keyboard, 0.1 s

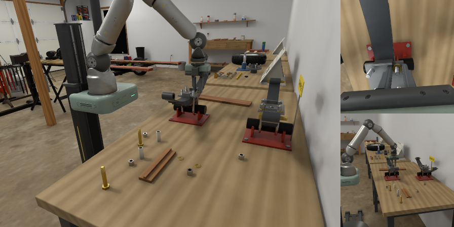R 124 273 987, 0 100 0, 90 0 -43, 22. Base. Camera 1216, -1 37 93, 100 3 0

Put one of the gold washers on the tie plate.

> z15
